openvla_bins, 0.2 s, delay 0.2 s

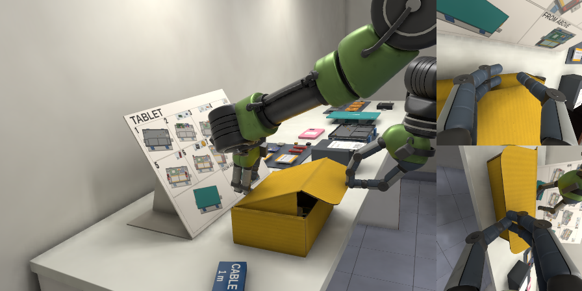R 270 69 757, -69 59 43, -61 -79 10, 0, tips 0 -4 145, 12 3 146, -12 3 146. L 73 84 884, 8 72 69, 43 -65 62, 24, tips 0 21 145, 12 -20 146, -12 -21 147. Base. Camera 1200, -8 -96 -26

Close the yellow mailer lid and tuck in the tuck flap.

126 127 130 137 123 141 0 128 128 128 128 128 128 128 128 128 128 128 128 128 128 128 49 128 128 128 128 128 128 128 128 129 128 128 128
